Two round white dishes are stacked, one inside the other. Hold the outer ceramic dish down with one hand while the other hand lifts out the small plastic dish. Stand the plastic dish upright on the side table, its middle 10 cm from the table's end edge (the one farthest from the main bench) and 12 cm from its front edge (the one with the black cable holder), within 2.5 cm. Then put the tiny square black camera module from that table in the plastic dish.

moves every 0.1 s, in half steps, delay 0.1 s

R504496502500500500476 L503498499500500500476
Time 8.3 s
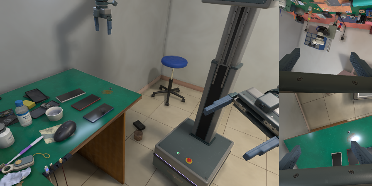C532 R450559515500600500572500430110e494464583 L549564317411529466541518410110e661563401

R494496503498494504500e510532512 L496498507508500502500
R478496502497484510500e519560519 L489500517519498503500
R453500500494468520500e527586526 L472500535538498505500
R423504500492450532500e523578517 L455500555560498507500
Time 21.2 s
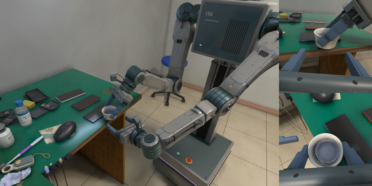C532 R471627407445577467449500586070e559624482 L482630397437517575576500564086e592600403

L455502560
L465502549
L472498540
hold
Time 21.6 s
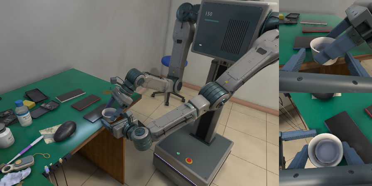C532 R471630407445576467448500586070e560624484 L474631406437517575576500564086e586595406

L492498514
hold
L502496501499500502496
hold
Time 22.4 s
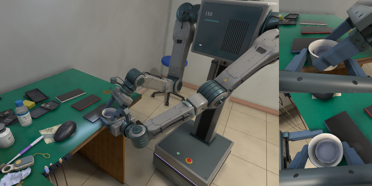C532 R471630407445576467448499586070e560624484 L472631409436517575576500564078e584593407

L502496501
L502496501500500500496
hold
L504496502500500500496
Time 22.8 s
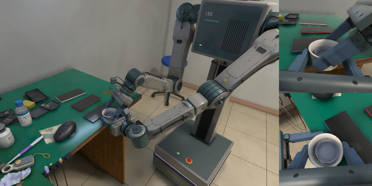C532 R471630407444576467448499586070e560624484 L472631409437517575576500564070e584593407

hold
L503496499500500500496
hold
hold
hold
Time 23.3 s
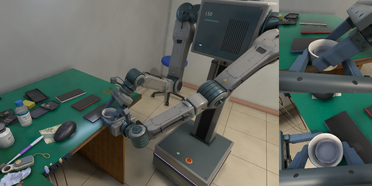C532 R471630407445576467448500586070e560624484 L472631409437517575577500564067e584593407

hold
L503498499
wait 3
R502500501500500500514
hold
hold
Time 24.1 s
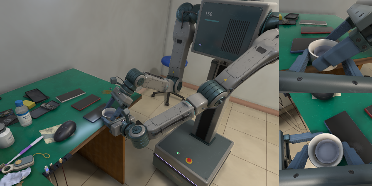C532 R471630407444576467449499586070e560624484 L472631409437517575577500564067e584593406

hold
hold
hold
R503490499502500496500
R504480500504500493500
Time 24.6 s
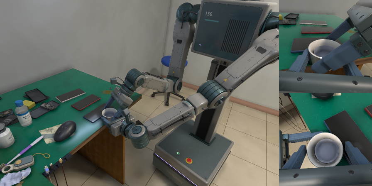C532 R471630407445576467448500586084e560624484 L472631409437517575577500564067e584593406

R504470502508500484500
R505462503515500476500
R507462504519500469500
R508468502522500464500
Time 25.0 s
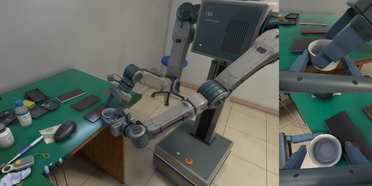C532 R471626408452583471449500586084e556623481 L472631409437517575576500564067e584593406

R507474504522500462460
R507480504522500462460
R507486504520500467460
R507490504516500474500
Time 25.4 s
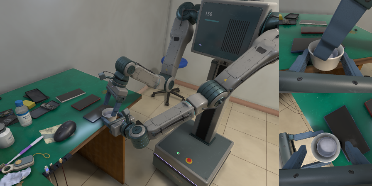C532 R472622408470594482448499586084e545617474 L472631409437517575576500564067e584593406

R505494503509500482460
R504494502505500491460
R502496501502500496463
hold
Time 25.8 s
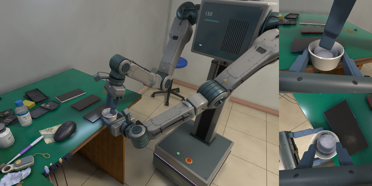C532 R473622408479597488448500586044e539614471 L472631409437517575576500564067e584593406

hold
hold
hold
hold
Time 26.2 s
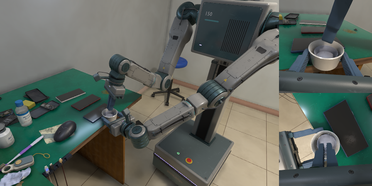C532 R473622408479597488448500586005e539614471 L472631409437517575576500564067e584593406

hold
hold
R500500500
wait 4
R502510501
R501524503
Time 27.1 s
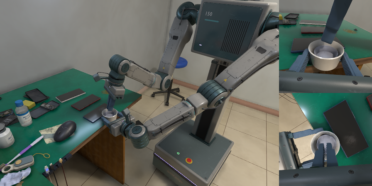C532 R472622408479597488448500586005e539614471 L472631409437517575577500564067e584593406

R500538504
R500544504
R501540503
R502534501
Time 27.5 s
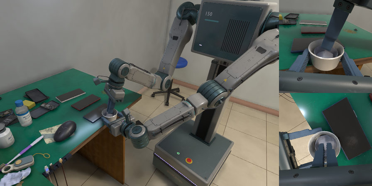C532 R472627409479597488448500586005e540615473 L472631409437517575577500564067e584593406

R500520500
R500510500500500500522
R502504501
hold
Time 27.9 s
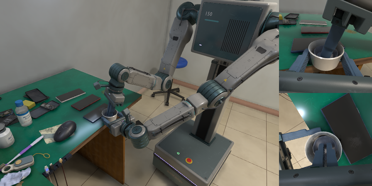C532 R472632409479597488448500586005e541616475 L472631409437517575577500564067e584593406

R503500499
hold
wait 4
R502486501
R502470501
